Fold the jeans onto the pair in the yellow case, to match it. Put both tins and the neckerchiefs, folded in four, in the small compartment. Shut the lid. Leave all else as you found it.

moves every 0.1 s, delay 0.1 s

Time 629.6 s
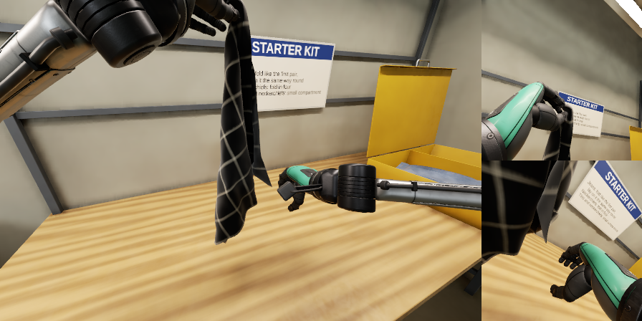C523 R535567351484589543489455589050t514514624i521579625m504579625r487580621l472582609e616526257 L497470339566513574547570446000t515458623i521443625m504443625r487447621l472445609e404526285 E505514

R528497498501504513500
R524498498501504513500 L498500502
R520497498501504513500 L498500502
R517497498501504513500 L499500502
R514496498501504514500 L500500503
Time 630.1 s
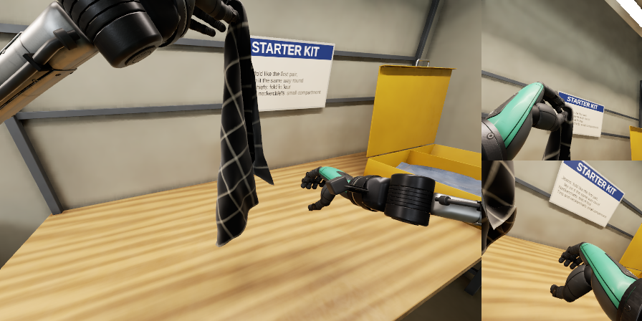C523 R548565350465582546506453588050t514514624i521579625m504579625r487580621l472582609e623534245 L497470340566513574547570446000t515458623i521443625m504443625r487447621l472445609e404526286 E505514

R511497497501504514500 L500499504
R509496496501503513500 L500499506
R508495495501503513500 L499500508
R507495495501504514500 L499500510
R507494494501504514500 L500500511
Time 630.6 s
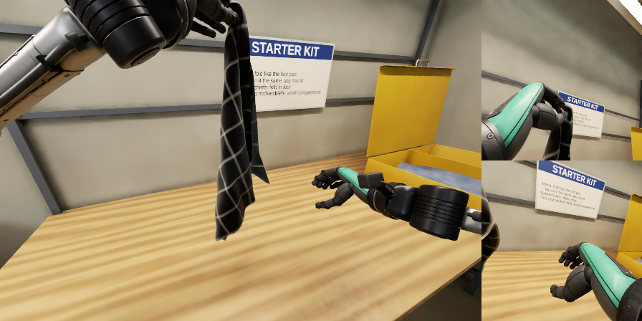C523 R553563348449570550524455586050t514514624i521579625m504579625r487580621l472582609e626539237 L497470344566513574547570446000t515458623i521443625m504443625r487447621l472445609e405527286 E505514

R507494493501504514500 L500500513
R506493493501504513500 L500500513
R504493493501503513500 L500500513e503498501
R504494493501503514500 L500500513
R504494493501504514500 L499499513
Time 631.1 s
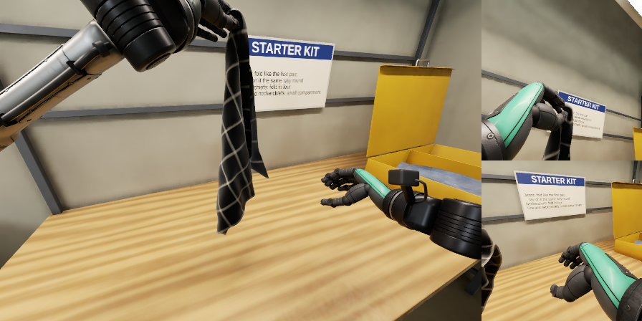C523 R555559345437554555540462583050t514514624i521579625m504579625r487580621l472582609e628542231 L497470351566513574547570446000t515458623i521443625m504443625r487447621l472445609e406527287 E505514

R503494493501504513500 L500500512
R502494494501504513500 L500500511
R501495494501504514500 L500499510
R499495494501503514500 L500499508
R498496495501503513500 L500500507
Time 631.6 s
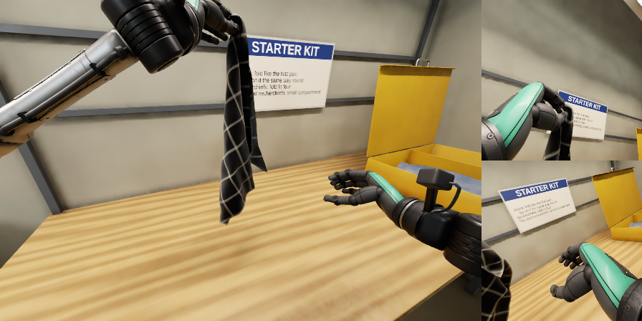C523 R556555342430536561555472579050t514514624i521579625m504579625r487580621l472582609e628543226 L497470357566513574547570446000t515458623i521443625m504443625r487447621l472445609e408528289 E505514

R495496495501503512500 L499500508
R494496495501504512500 L499500508
R492496496501503512500 L500499506
R491497497500503511500 L500499505
R491497497500502509500e499509505 L500500504
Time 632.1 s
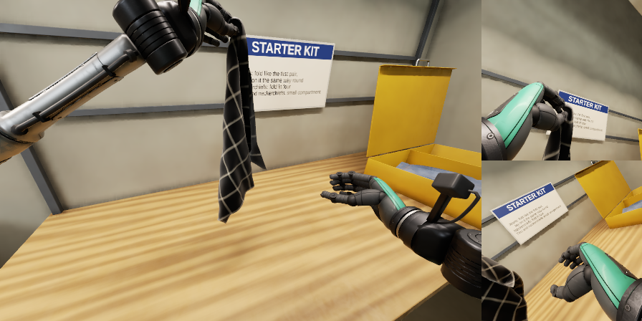C523 R553552340427519566564485575050t514514624i521579625m504579625r487580621l472582609e628544228 L497470361566513574547570446000t515458623i521443625m504443625r487447621l472445609e409528289 E505514

R492497497501502508500e499515504 L500500504
R493499498501502507500e498517505 L500500503
R494498498501502507500e498517504 L500499503
R492498497500502508500e496523505 L500500504e501497499
R488497497500503510500e493530509 L500499504
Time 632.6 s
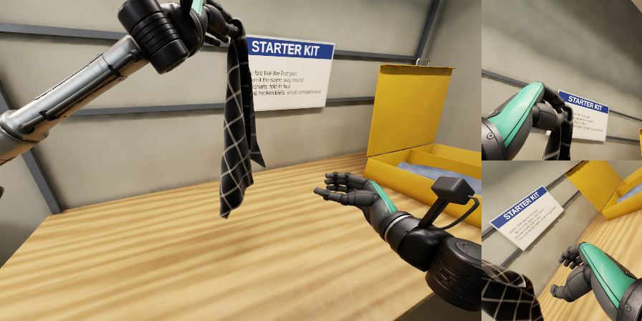C523 R549551338428508568568493573050t514514624i521579625m504579625r487580621l472582609e627553230 L497470363566513574547570446000t515458623i521443625m504443625r487447621l472445609e410528290 E505514

R490497497501503509500e493527508 L499499503
R495498499501502505500 L500500502
hold
hold
R500500499
